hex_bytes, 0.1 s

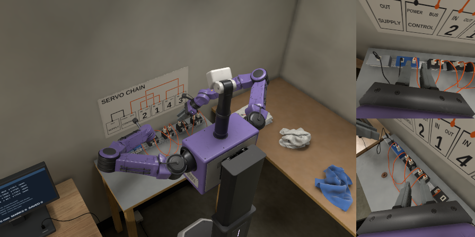R 6 1351 1491, -68 73 -5, -7 1 100, 26. L -235 1358 1335, -33 73 60, 88 0 47, 26. Base. Camera 1550, 0 67 74, 100 0 0

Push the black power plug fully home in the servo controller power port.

800800800800800800B9B7FD7FD82C8A57EC75DB9B800800800
